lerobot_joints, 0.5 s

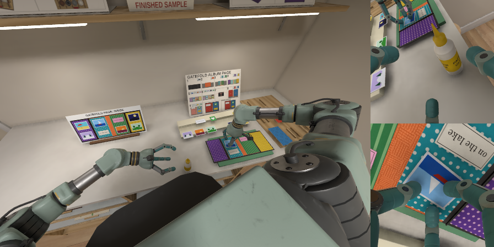R joints 38 80 -69 104 93 -74 -27, 336 -488 34, -1 0 -100, 27 96 0, 30, tips 0 -23 147, 20 12 147, -20 11 146. L joints 48 26 -79 96 126 -49 35, 360 -107 119, -28 -88 -38, -96 28 7, 86, tips 0 51 146, 44 -25 147, -45 -26 147. Torso joints 492. Base. Head -29 49. Camera 94 -40 684, 58 -31 -75, -48 -88 0
{"right_j1.pos": 37.6, "right_j2.pos": 79.7, "right_j3.pos": -69.4, "right_j4.pos": 104.3, "right_j5.pos": 93.2, "right_j6.pos": -73.6, "right_j7.pos": -26.8, "right_grip.pos": 21, "right_thumb_x.pos": 0.0, "right_thumb_y.pos": -23.1, "right_thumb_z.pos": 146.9, "right_index_x.pos": 19.9, "right_index_y.pos": 11.7, "right_index_z.pos": 146.8, "right_middle_x.pos": -19.8, "right_middle_y.pos": 11.1, "right_middle_z.pos": 146.4, "left_j1.pos": 47.9, "left_j2.pos": 25.9, "left_j3.pos": -79.1, "left_j4.pos": 95.9, "left_j5.pos": 126.3, "left_j6.pos": -49.0, "left_j7.pos": 35.3, "left_grip.pos": 60, "left_thumb_x.pos": 0.0, "left_thumb_y.pos": 51.0, "left_thumb_z.pos": 146.3, "left_index_x.pos": 43.7, "left_index_y.pos": -24.9, "left_index_z.pos": 146.7, "left_middle_x.pos": -44.5, "left_middle_y.pos": -25.9, "left_middle_z.pos": 146.6, "t1.pos": 491.7, "forward.pos": 0.0, "left.pos": 0.0, "turn_left.pos": 0.0, "pan.pos": -28.5, "tilt.pos": 48.7}

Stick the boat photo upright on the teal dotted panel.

{"right_j1.pos": 40.5, "right_j2.pos": 83.1, "right_j3.pos": -67.5, "right_j4.pos": 108.6, "right_j5.pos": 97.8, "right_j6.pos": -78.8, "right_j7.pos": -24.8, "right_grip.pos": 20, "right_thumb_x.pos": 0.0, "right_thumb_y.pos": -22.5, "right_thumb_z.pos": 147.0, "right_index_x.pos": 19.8, "right_index_y.pos": 11.2, "right_index_z.pos": 146.8, "right_middle_x.pos": -20.0, "right_middle_y.pos": 11.8, "right_middle_z.pos": 146.4, "left_j1.pos": 47.9, "left_j2.pos": 25.9, "left_j3.pos": -79.0, "left_j4.pos": 96.0, "left_j5.pos": 126.3, "left_j6.pos": -49.0, "left_j7.pos": 35.3, "left_grip.pos": 61, "left_thumb_x.pos": 0.0, "left_thumb_y.pos": 51.1, "left_thumb_z.pos": 146.3, "left_index_x.pos": 44.0, "left_index_y.pos": -25.2, "left_index_z.pos": 146.7, "left_middle_x.pos": -44.7, "left_middle_y.pos": -26.0, "left_middle_z.pos": 146.4, "t1.pos": 491.9, "forward.pos": 0.0, "left.pos": 0.1, "turn_left.pos": 0.0, "pan.pos": -28.5, "tilt.pos": 48.7}
